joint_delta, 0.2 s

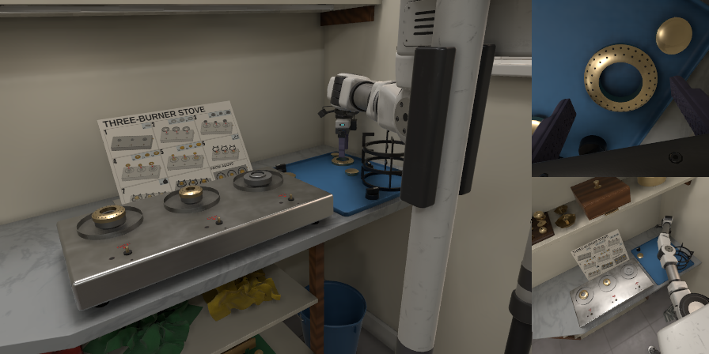R joints 14 90 102 30 79 84 -87, 863 -343 875, 0 0 -100, 68 -73 0, 94. Torso joints 663. Base. Camera -146 518 1269, 83 -44 -35, -48 -87 -6

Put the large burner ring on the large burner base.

R512482503471504487515500 B500500500
